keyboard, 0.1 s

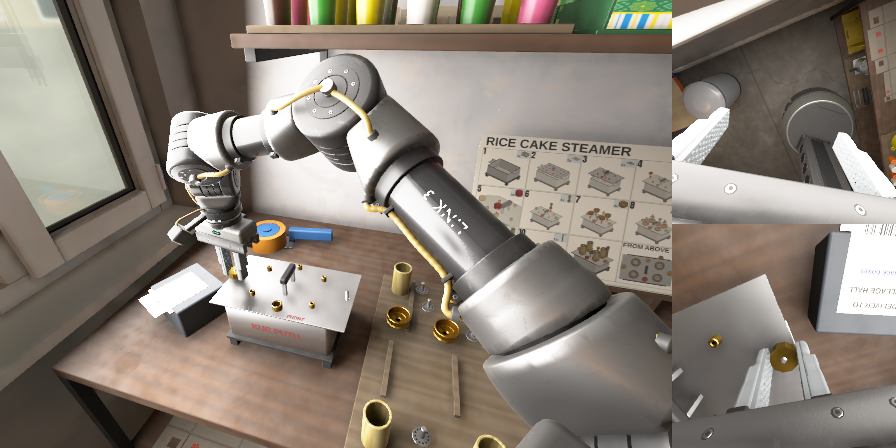R -205 412 488, 0 100 0, -91 0 41, 26. L -502 261 -57, 0 100 0, 76 0 65, 110. Base. Head -34 32. Camera 542, 0 52 85, 100 0 0

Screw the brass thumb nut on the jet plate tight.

R> e8 x26
